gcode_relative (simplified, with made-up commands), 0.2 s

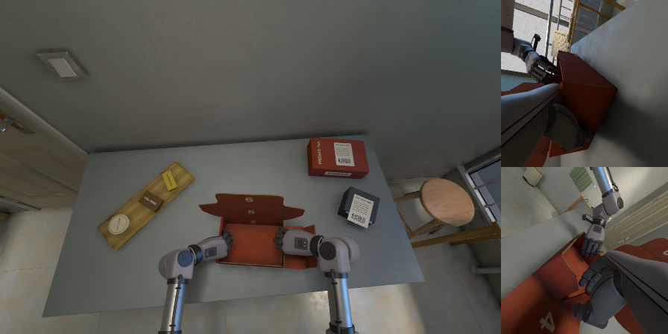R 336 -126 82, 30 14 -94, 1 99 15, 29, tips 15 22 123, 22 68 125, 5 65 125, -12 66 121, -33 69 109. L 357 107 26, 61 -13 -78, 11 99 -8, 4, tips 14 -36 123, 21 -55 123, 5 -55 125, -11 -55 121, -30 -55 109. Base. Head 0 63. Camera 223 0 905, 45 0 -89, 0 -100 0

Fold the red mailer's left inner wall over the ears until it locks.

T1 G91 G1 X-9.6 Y-5.8 Z18.7 A2.1 B9.6 C0.6 S47.8
T1 M100 (thumb) -0.4 -4.8 0.6
T1 M100 (index) 0.7 7.0 0.0
T1 M100 (middle) 0.0 7.8 -0.4
T1 M100 (ring) -0.8 9.0 0.1
T1 M100 (little) -0.9 5.8 0.2
T2 G91 G1 X0.0 Y0.0 Z0.0 A0.0 B0.0 C0.0 S0.0
